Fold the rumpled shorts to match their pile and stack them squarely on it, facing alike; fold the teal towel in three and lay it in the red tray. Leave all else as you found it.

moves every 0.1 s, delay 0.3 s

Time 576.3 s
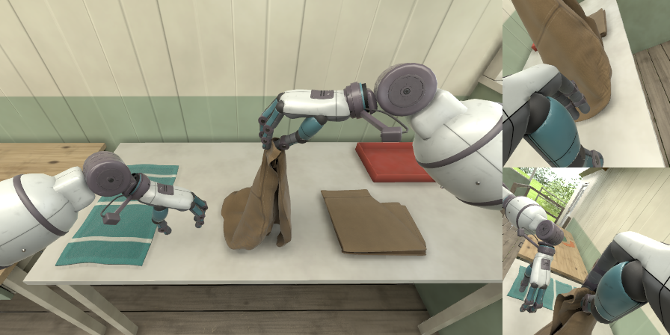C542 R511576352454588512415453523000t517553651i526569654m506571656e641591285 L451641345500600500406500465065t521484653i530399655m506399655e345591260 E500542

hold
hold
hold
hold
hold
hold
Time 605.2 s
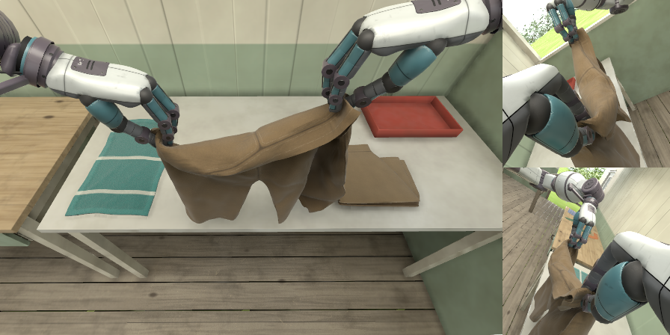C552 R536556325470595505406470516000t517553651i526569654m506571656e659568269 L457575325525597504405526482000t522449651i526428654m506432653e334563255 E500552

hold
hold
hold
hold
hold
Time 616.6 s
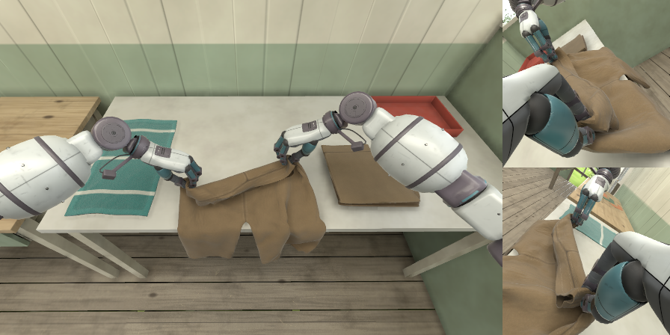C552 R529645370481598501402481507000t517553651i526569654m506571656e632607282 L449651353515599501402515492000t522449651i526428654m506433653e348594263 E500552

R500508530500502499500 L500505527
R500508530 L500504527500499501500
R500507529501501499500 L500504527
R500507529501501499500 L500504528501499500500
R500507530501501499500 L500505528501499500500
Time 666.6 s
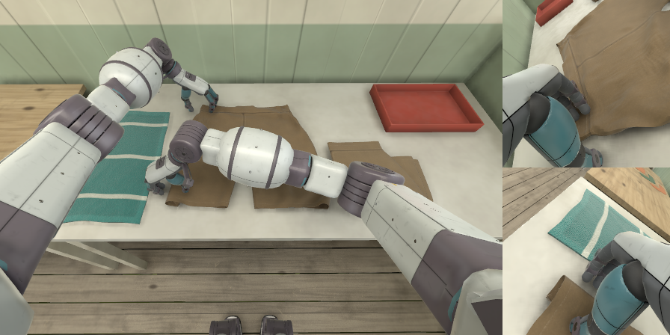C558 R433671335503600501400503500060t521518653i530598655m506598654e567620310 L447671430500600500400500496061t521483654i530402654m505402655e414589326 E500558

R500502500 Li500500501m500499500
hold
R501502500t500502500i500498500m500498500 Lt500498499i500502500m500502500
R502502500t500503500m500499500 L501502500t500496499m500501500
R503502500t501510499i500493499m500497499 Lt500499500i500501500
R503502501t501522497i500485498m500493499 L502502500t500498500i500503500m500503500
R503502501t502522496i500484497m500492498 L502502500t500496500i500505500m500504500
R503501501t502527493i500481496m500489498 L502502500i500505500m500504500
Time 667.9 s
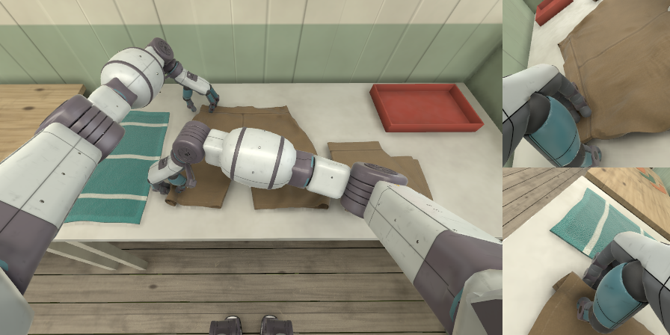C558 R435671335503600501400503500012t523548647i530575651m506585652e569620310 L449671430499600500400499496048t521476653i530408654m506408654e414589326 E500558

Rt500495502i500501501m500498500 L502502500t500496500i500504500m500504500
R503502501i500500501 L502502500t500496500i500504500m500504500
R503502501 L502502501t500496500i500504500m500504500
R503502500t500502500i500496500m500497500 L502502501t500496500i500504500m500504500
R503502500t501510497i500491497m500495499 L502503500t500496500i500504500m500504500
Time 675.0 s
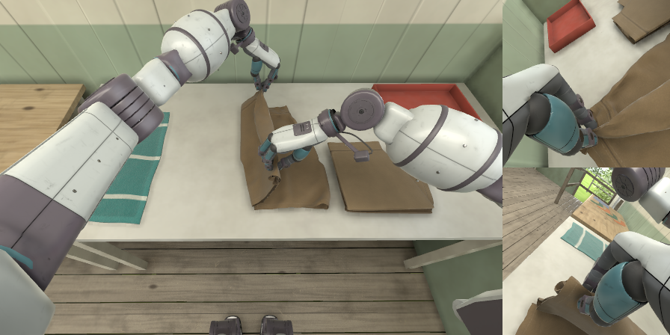C558 R517634335475597499403475499002t521549651i526572654m505570654e646594273 L511643430493600499401493491000t522455654i531435656m506438654e437583334 E500558

R519518500500500502500 L514513500
R518518500500500502500 L514514500501499501500
R517519500500500502500 L512515500
R515519499500500502500e504499490 L511514500
R512517500e503499492 L508512500
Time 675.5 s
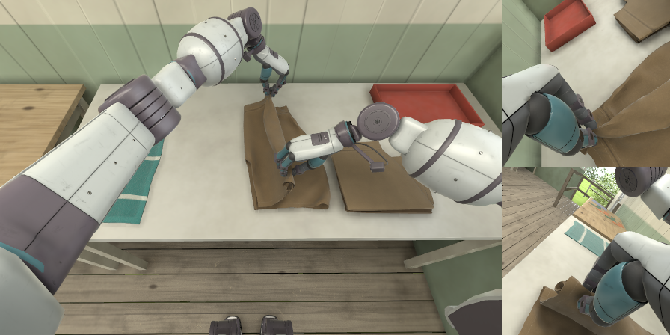C558 R527642335471596499404471499002t521549651i526572654m505570654e651592264 L519649430492600499401492491000t522455654i531435656m506438654e445583334 E500558

R508513500500500501500e502500495 L507509500
R505508500 L504507500
R502505499
R501501500
hold
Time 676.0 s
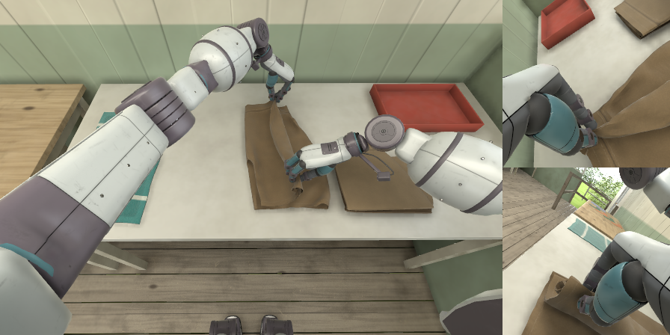C558 R534651335468595499405468499002t521549651i526572654m505570654e653593260 L525656430491600499401491490000t522455654i531435656m506438653e452584333 E500558

hold
hold
hold
hold
hold
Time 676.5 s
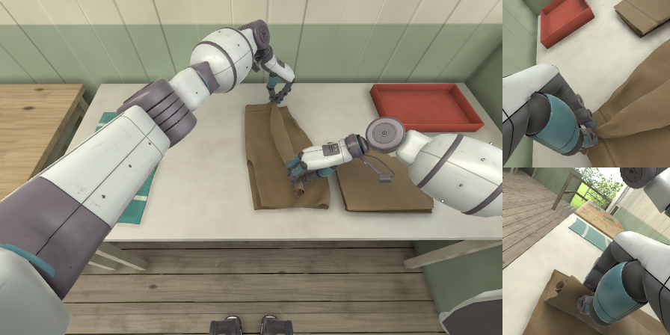C558 R535652334468595499405468499002t521549651i526572654m505570654e653592259 L525657429491600499401491490000t522455654i531435656m506438653e453585333 E500558

hold
R500502500 L500501500
R500505500 L501504500
R501509499 L503507500499500501500
R501511499 L504509499
R501513499500501500500 L505509499
R501515500 L504512499e508497500
R501516500 L504513500e510495501
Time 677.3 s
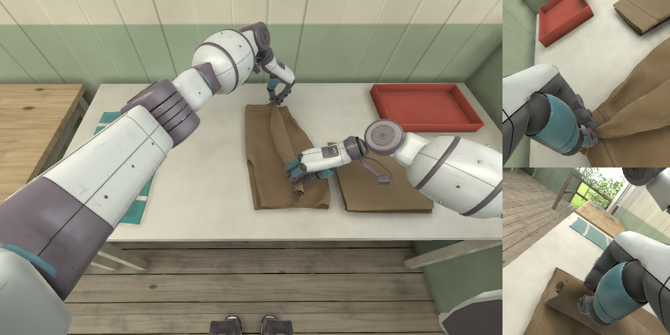C558 R535655334468595499405468499002t521549651i526572654m505570654e653593259 L526659429491600498401490490000t522455654i531435656m506438653e455584333 E500558

R502516500 L504512500e511495500
R502516498 L504513499500500501500e512498499
R501513499 L504509500e511497500
R501509500501500499500 L504506500e509496500
R501506500 L502505500e506497500
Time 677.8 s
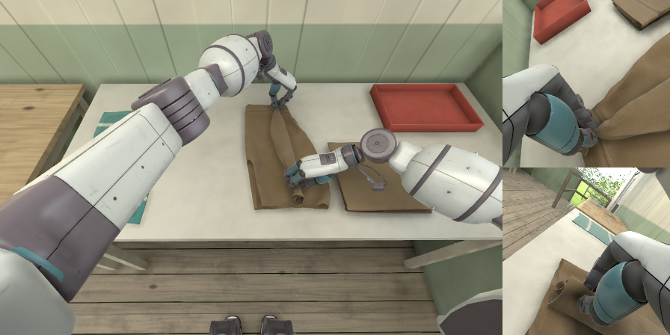C558 R536663334468595499405468500002t521549651i526573654m505570654e651596258 L528665429490599498401490490000t522455654i531435656m506438653e460583333 E500558

R500503500
hold
hold
hold
Rt504526489i503479492m501492496 Lt503464484i498524489m500507496
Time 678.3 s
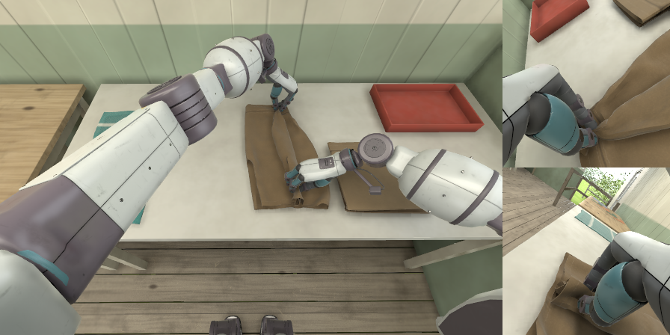C558 R536667334469595500405469499002t521549651i526573654m505570654e651598257 L529668429489599499401489490000t522455654i531435656m506438653e464581333 E500558

Rt502509496i503491496m501501498 Lt501483493i499507496m500495499
Rt500489501i503506499m500510500 Lt500505498i500487500m500482501
Rt499482502i502511500m500513501 Lt500514499i500482500m500484500
Rt499481502i502513501m500512501 Lt499518500i500480499m500482501
Rt500488501i501508501m500506501 Lt499512501i500489499m500490501
Rt500497500i501502500m500501500 Lt500504500i500498499m500495501
hold
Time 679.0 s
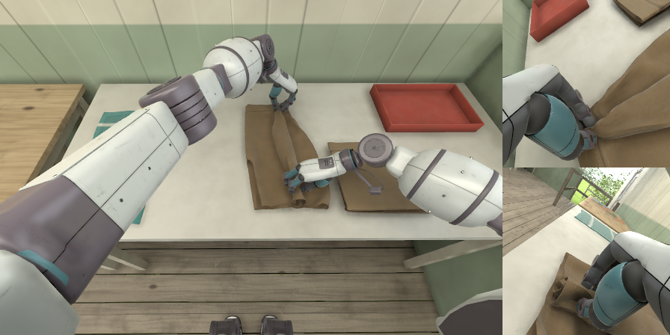C558 R536667334469595500405469499016t522541652i529577653m506579654e651598257 L529668429489599499401489490013t522458652i530424655m506424654e464582333 E500558

Ri500499500 Lt500499500m500501500
hold
Lt500497500
Lt500494499i500503499m500502499
Lt501491498i500505499m500503499
Lt500494499
Lt500505501i500498501m500499501
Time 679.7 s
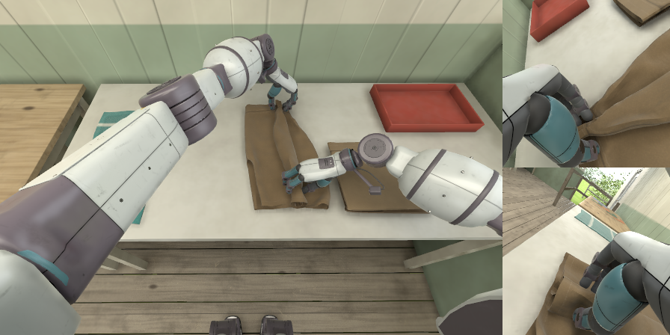C558 R536667334469595500405469499033t521531653i530584654m506584654e651598257 L529668429489599499401489490032t521468653i530415654m506415654e464582333 E500558

hold
hold
hold
hold
R501495500t500499500i500502500m500502500 L500495500m500499500
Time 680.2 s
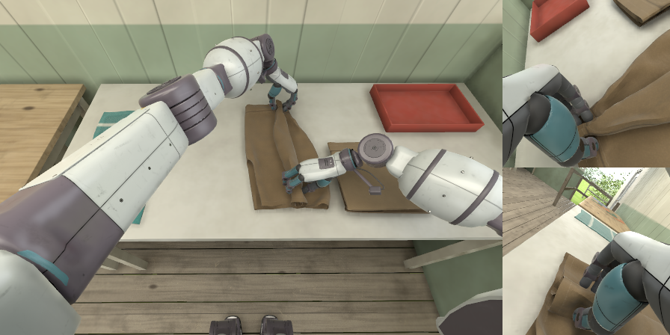C558 R536667334469595500405469499033t521531653i530584654m506584654e651598257 L529668429489599499401489490029t522466653i530417654m506417654e464581333 E500558

R501490500499500499500t500496500i500504500m500504500 L499489500500499499500t500504500i500496500m500496500
R501482500500500497500 L498482499500499498500m500496500e475499503
R502478500500500496500t500498500m500502500 L497479497500500497500t500501500i500499500m500499500e470499503
R504475500500500496500t500496500i500504500m500504500 L495475497500500496500t500503500i500497500m500497500
R506475500499500496500t500493500i500507500m500507500 L494476496500499496500t500506500i500494500m500494500
R507475500499501495500t500493500i500507500m500507500 L493477496500499497500t500509500i500491500m500491500
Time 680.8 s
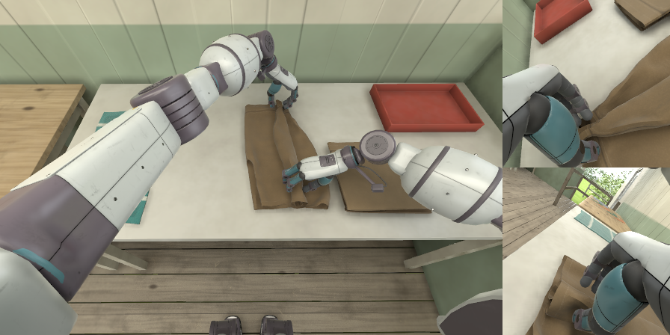C558 R536663334471596500404471500039t521528653i530587654m506588654e651596258 L529664429490600499401490489037t521471653i530413655m506413655e458582334 E500558

R509476501500502494500 L491479495500499498500m500494500
R511478501500502494500 L488481493500499498500
R513479502499502495500 L484482492500498499500
R516480503499502495500 L480482491500498499500
R518481504500502495500 L477483491
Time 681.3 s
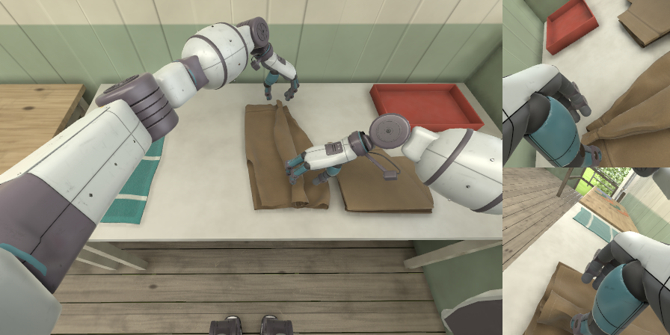C558 R540650334479598500402479501054t521521653i530595654m506595654e655588259 L526651427495600500401495488053t521479653i530405655m506405655e442582334 E500558

R520482504500502495500 L474485490499499498500e464498494
R522483505499501494500 L472486489499498498500
R524485506499502494500 L469488488
R526487506499502494500 L467491486499499499500
R526490505500502495500 L468493487500499498500
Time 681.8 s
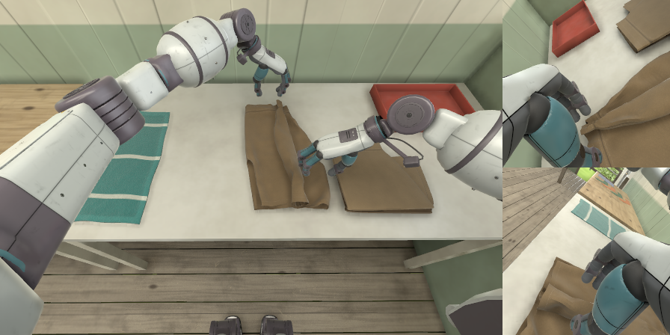C558 R549640336488599500401488505055t521521653i530595654m506596654e659579258 L516643422497600500401497485055t521480653i530404655m506404655e424582332 E500558

R523492505500501496500e506485496 L471495488
R518495504500501497500 L477498490499499499500
R513496503500501497500 L483498494
R507499502 L491500497
hold
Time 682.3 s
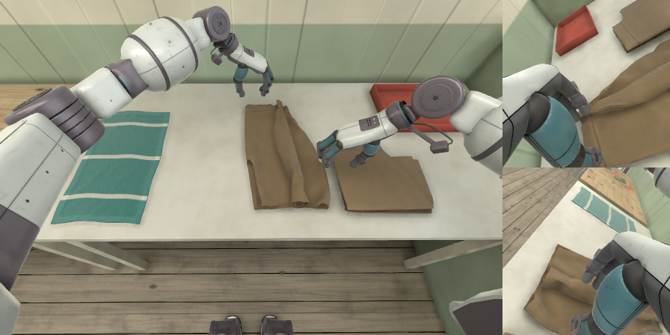C558 R562634339497600500400497508055t521521653i530595654m506596654e663571256 L500638416500600500402500482055t521480653i530404655m506404655e405583326 E500558

hold
hold
R494500503 L503500498t500499500i500501500
R487500507 L507501496
R479501512 L513502494500501500500e503499502
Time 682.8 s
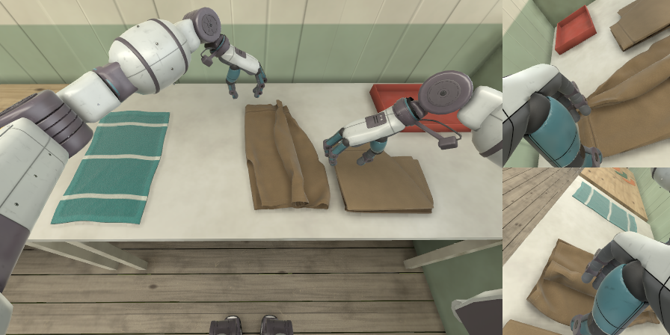C558 R566633339500600500400500509055t521521653i530595654m506596654e664569256 L495638414500600500402500482055t521480653i530404655m506404655e401584324 E500558

R474502516 L516503493500502500500
R469505518 L519504492500503500500
R466507520500500501500 L521506491500503501500
R466509519 L521508490500503501500
R469511518 L519509491500503500500
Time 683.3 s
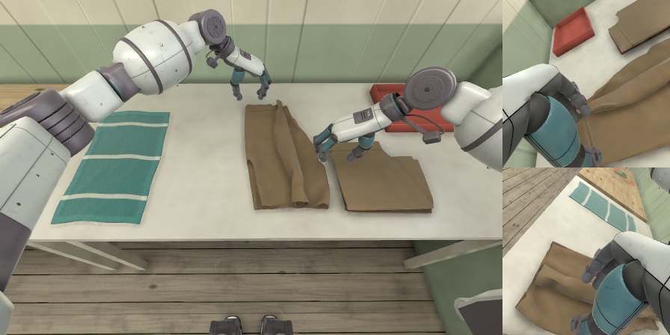C558 R558633344500600500400500509055t521521653i530595654m506596654e659576263 L499638412500600500401500483054t521479653i530405655m506404655e402584324 E500558

R472512517 L518511492500503500500
R474514515e481514521 L517512493500503500500
R476515513 L515513494500503500500
R479516512 L514514495500503500500
R482517510 L514515495501503501500
